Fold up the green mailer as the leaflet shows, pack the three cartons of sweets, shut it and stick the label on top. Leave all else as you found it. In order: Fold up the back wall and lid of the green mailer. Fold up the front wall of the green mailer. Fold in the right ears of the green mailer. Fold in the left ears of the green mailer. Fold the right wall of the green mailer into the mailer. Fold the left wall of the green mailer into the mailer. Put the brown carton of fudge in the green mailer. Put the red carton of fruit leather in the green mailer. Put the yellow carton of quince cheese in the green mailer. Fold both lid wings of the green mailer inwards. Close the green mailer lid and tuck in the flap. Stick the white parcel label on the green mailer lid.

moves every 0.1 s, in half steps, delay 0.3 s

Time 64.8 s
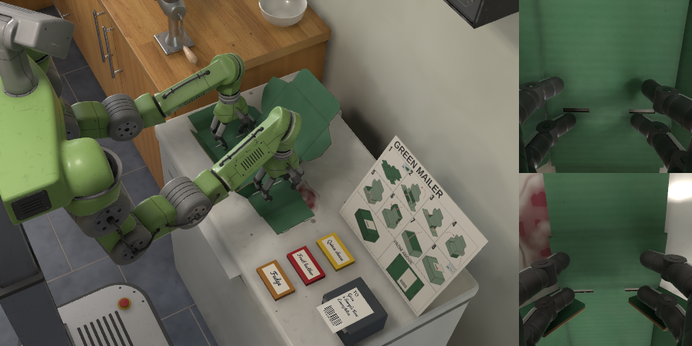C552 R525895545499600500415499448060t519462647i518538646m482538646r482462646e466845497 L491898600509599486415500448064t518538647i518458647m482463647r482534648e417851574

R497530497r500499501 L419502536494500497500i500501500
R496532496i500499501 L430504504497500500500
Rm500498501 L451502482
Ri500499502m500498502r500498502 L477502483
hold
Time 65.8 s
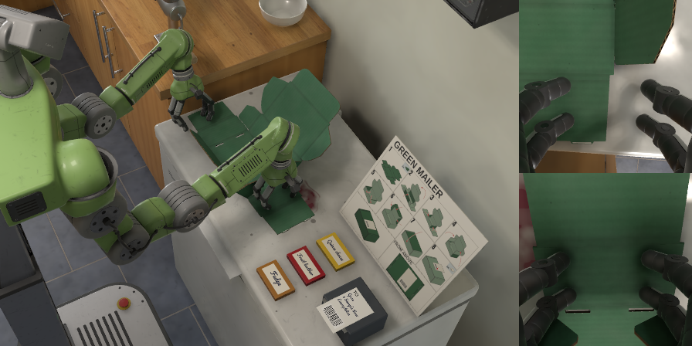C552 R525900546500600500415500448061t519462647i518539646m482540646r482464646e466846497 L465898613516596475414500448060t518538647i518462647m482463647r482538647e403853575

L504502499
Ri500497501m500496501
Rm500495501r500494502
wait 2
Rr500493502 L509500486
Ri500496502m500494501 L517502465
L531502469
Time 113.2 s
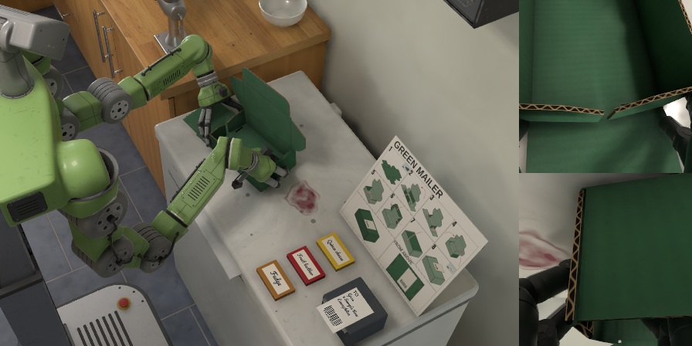C552 R526895562554575537443500582004t518489642i518509641m482513644r482493642e444871484 L490898601536572441416499446126t518574647i518416641m482423640r482560645e413848584

hold
Lt500500499
Lt500498502
Ri499484492m500473483r499515491
hold
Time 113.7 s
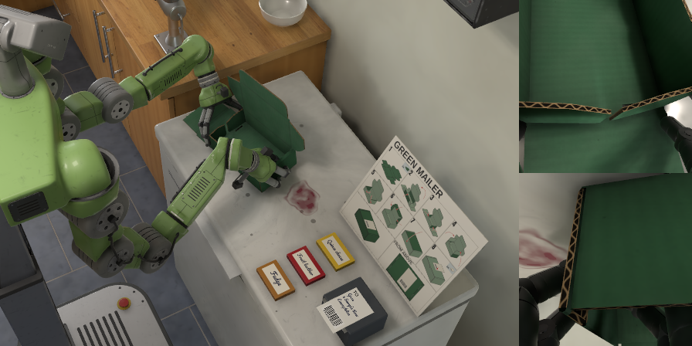C552 R527895562555575538443500582004t518489643i518509642m482512644r482493642e443871484 L491898600536573441415498447126t518578643i518420643m482423640r482561644e413848584

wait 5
Ri499485493r499515492
hold
Ri499485493m499473482r499515492
hold
hold
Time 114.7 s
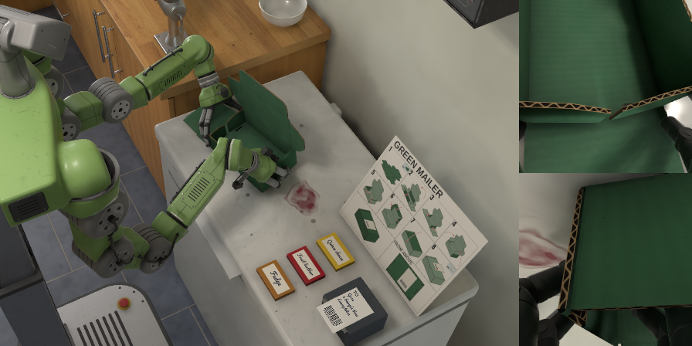C552 R527894562555575538443500582004t518489643i518508642m482512643r482492642e443871484 L491898600535573441415498447126t518577645i518420643m482423640r482562644e413848584

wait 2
Ri499485494m499473482r499515492
hold
Ri499486494m499472482r499515492
Rt501510495i499486493m499472481r499515492
Ri499486493m499472481r499515492
Ri499486494m499472481r499515492
Rt500511496i499486494m499472481r499515492
Ri499486494m499472481r499515492
Ri499486494m499472481r499515492 L492514494
Ri499486494m499472481r499515492 L492502494
R500500494500502503500i499486494m499472481r499515492 L495490494t500499501
R492500488498504507500i499487494m499472481r499515492 L495480494r500498501
R485504484497504508500t500512494i499488494m499473481r499515492 L496480496t500499501r500499500
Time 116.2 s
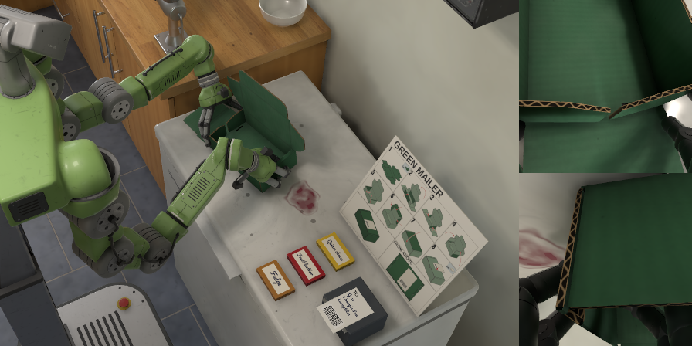C552 R527895562555575538443500582004t519488643i518508642m482512643r482492642e443871484 L491898600535573441415499447126t518577645i518420643m482423640r482562645e413848584

R485506484497504508500i499488494m499474482r499516492 Lt500497501r500499500
R486508485497504508500i498488495m499474483r499516492 Lt500496502r500498501
R485508487495504510500i498487494m499475483r498517492 Lt501494502
R485506487495504510500i498487494m499475483r498517492 Lt501493502
R485506487494502508500i498487494m499475483r498517492 Li500502501
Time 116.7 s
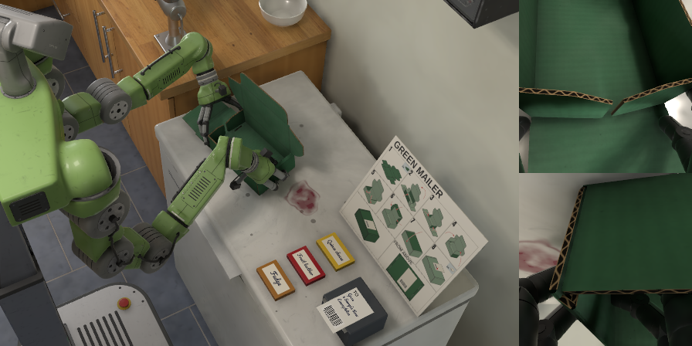C552 R525895559551579533446500584004t519488643i518508642m482510642r482491642e443871484 L490895600536573442414500448126t518577645i518424645m482423640r482559646e412847583

R485504487495502507500i498487494m499475483r498517492
R483504488497502508500i498487494m499476483r498518491
R486502491498502507500i498487494m499476484r498519491
Ri498486494m499477484r498519491
Ri498486493m499477484r498519491
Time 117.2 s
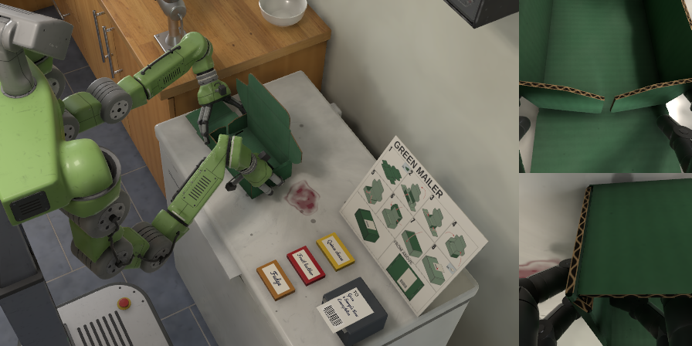C552 R521897555545585528448500585004t519488643i518508642m482509641r482489643e443870484 L490895600535573441414500449126t518575646i518425646m482423640r482558647e412847583

Ri498486493m499477484r498519491
Ri498486493m499477484r498519491 Lt500501500m500504503r500496500
Ri498486493m498477484r498519491 Lm500514504r500488501
Ri498486493m498477484r498519491 Lt501500501m500514504r500486501
Ri498486493m498477484r498519491 Lt501497502i500502501m500514503r500486500
Ri498486493m498477484r498519491 Lt501494503i500503502m500514503r500487500
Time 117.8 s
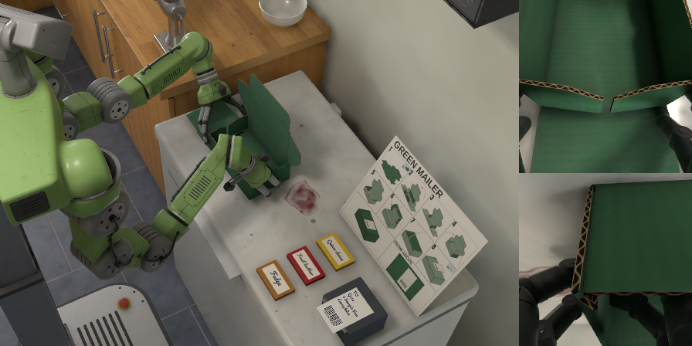C552 R520897555544585527449499586004t519488643i518508643m482509641r482489643e443870484 L490895600535573441414500449126t518577645i518426646m482427642r482554647e412847583

Ri498486493m498477484r498519491 Lt501495502m500513502r500491499
Ri498486493m498477484r498519491 Lt501495502i500504502m500514502r500498499
Rt501511495i498486493m498477484r498519491 Lr500507499
Ri498486493m498477484r498519491 Lt500494503r500513499
Ri498486493m498477484r498519491
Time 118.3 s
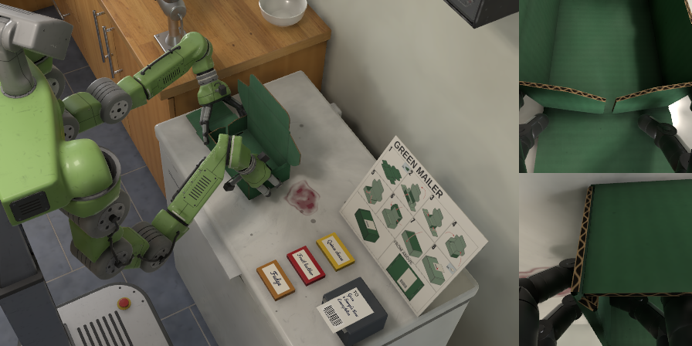C552 R520897555544586527449499586004t519488643i518508643m482509641r482489643e443870484 L490895600536573442414500448126t519579645i518427647m482439645r482538646e412847583

Rt500511495i498486493m498477484r498519491
Ri498486493m498477484r498519491
Ri498486493m498477484r498519491
Rt500510495i498487494m498479486r498517492e499488499 Le503492500
Rt500505498i499494498m499490495r499508497 L500504497
R497498500500498500500t500499500i500500501m500501500r500500501 L500512497
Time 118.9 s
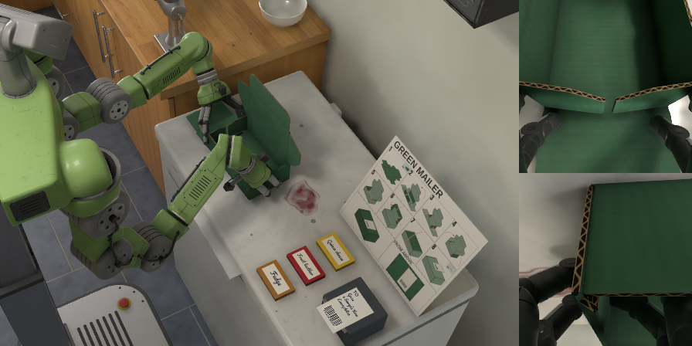C552 R520897555544586527449500586004t519488643i518508643m482509641r482489643e443870484 L490895600536573442414501448126t518579645i518427647m482450646r482551646e412847583

Ri500501500r500501500 L500518497
Ri500500499r500501499 L503516497t500500499m500504500r500496501
R500498500t500502499r500502499 L500516497t499501498m500505500
R500496500500498500500i500498499m500498499 L500522497t499501498m500503500r500494501
Rt500503499r500503499 L500528497t499500500m500502500r500491502
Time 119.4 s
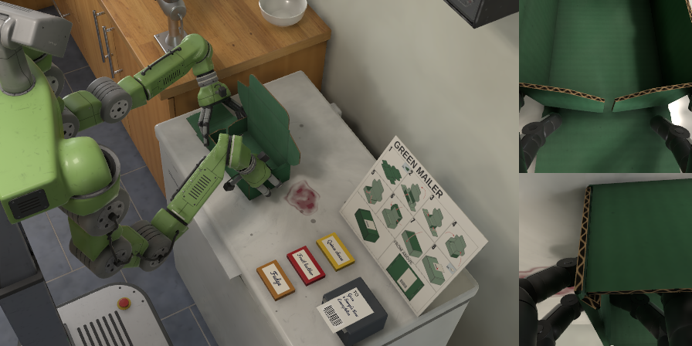C552 R520897555544586527448500585009t519485644i518510644m482511642r482487644e443868484 L490897600535573441414500448126t519578645i518427647m482452646r482551646e412847584

Rt500504499i500497499m500497499r500504499 L499536496t499493504m500503501r500493502
Rr500504498 L496538496t500490506
R500500503500498500500i500496499r500505498 Lt501495503
R505500506500498497500t500504498 Lt502494503i500502501
R511498509503500494500i500495498m500496498r500505498 Lt502493503
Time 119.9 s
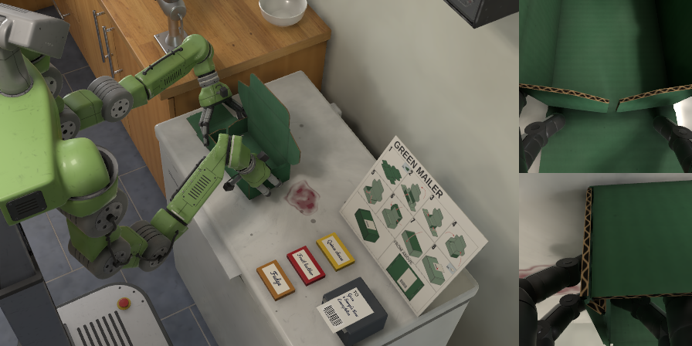C552 R520896554544586528447500585009t519486644i518511643m482511642r482487644e444868484 L491897601536573442414500448126t517582643i518429648m482455645r482554645e414847585

R514496512505500493500t500504498i500495498r500506498 Lt502491504i500503501r500495501
R515496513506500492500i500495498m500496498 Lt502489505
R518496513505500490500t500504498m500495498 Lt501489505
R518498513505500490500i500495498
R518498513507500490500r500505497
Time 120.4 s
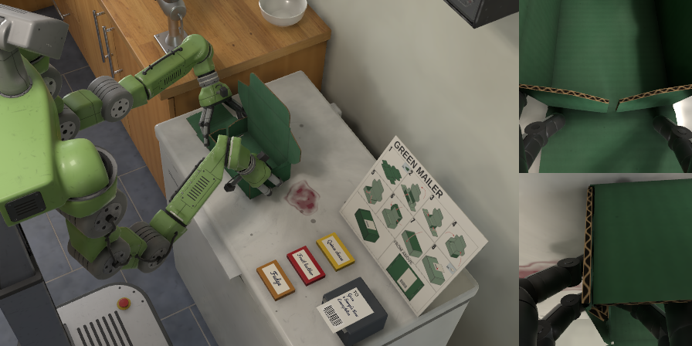C552 R521896555547583530446500584007t519487643i518510643m482510642r482488643e443869484 L491897601536573442415500447126t519581644i518428648m482454646r482553645e413847585

R518496513507500490500 L496538490
R518496513507500490500t500505498m500494497 Lt498499499
R518496513507500490500t500505499m500493497 Lt497502498
R515496511 Lt496505497
R511496509504500496500t500506499m500492497 Lt497504498
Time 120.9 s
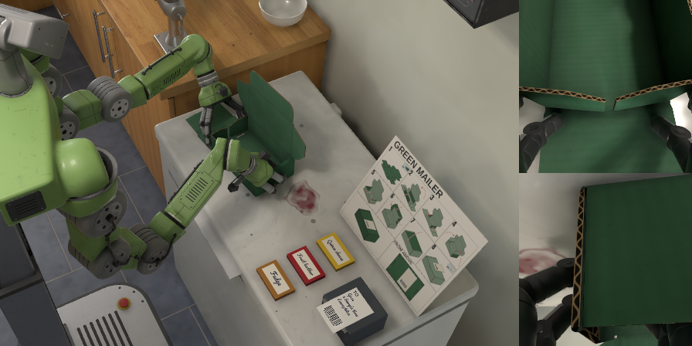C552 R525896558553578534446501584006t519487643i518509642m482511642r482489643e442870483 L491897601537573443416500446126t520577646i518426647m482453645r482551645e413847584

Lt500499500m500503501
Rm500492496r500504499 Lt502496502r500499501
Rt500507498m500491496
R501496501501502499500
R493498498t500507497m500491495
